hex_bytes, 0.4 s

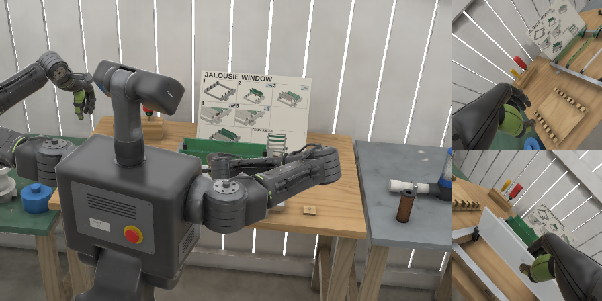R -3 1012 1484, 4 93 37, -14 -36 92, 0, tips 15 39 124, 21 56 124, 4 52 125, -12 52 122, -28 53 110. L -415 834 1565, -1 100 0, -36 0 -93, 26, tips 15 -26 125, 21 -67 125, 4 -67 125, -13 -68 122, -28 -70 109. Base. Camera 1134, 2 52 85, 100 -3 0

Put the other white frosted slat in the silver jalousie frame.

7FE7FC85E800800800FFF800800800800800800800800800800800800800800800800800800800800800BAE800800800800800800800800800800800800800800800800800800
